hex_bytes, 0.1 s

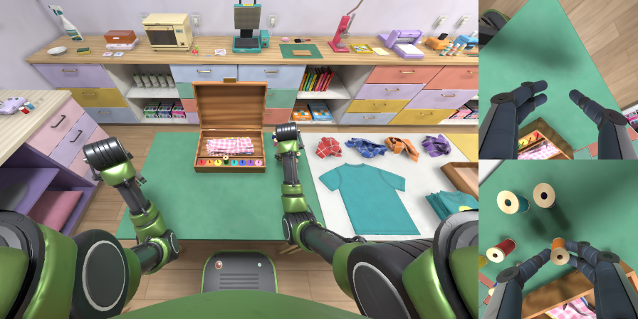R 213 678 503, 0 100 1, -49 0 -87, 17, tips 0 -17 145, 12 18 146, -12 16 146. L -402 571 308, 0 100 0, -74 0 67, 33, tips 0 26 145, 12 -25 146, -12 -24 146. Base. Head 0 55. Camera 1533, 0 82 57, 100 0 0

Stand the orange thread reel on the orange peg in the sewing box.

7DB80D7077ED8087DBFC4800800800800800800800800800800800800800800800BC0800800800800800800800800800800800800800800
